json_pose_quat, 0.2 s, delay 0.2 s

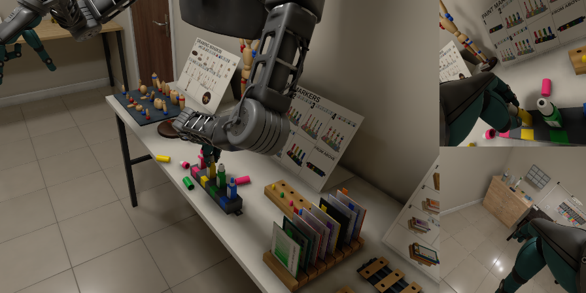R 511 -141 1302, 0 0 -100, 100 0 0, 96, tips 15 -12 123, 23 106 124, 6 106 125, -10 40 66. L 59 -13 909, 0 -1 -100, 95 30 0, 18, tips 15 -29 125, 24 -62 126, 6 -62 126, -10 -42 56. Base. Camera 683 706 1585, -57 -62 -54, -74 67 1
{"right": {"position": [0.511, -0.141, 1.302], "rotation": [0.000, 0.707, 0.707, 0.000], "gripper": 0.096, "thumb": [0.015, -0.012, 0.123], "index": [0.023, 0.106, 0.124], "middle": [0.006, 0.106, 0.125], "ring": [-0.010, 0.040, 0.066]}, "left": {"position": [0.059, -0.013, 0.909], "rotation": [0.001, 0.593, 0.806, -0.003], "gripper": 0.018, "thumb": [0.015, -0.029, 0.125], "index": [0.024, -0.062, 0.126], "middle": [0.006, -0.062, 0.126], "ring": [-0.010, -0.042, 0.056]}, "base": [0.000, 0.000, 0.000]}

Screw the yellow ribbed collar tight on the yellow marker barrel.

{"right": {"middle": [0.005, 0.106, 0.125]}, "left": {"position": [0.061, -0.015, 0.908], "rotation": [0.002, 0.706, 0.708, 0.004], "gripper": 0.003, "thumb": [0.015, -0.049, 0.118], "index": [0.022, -0.053, 0.122], "middle": [0.005, -0.052, 0.121], "ring": [-0.010, -0.043, 0.056]}}
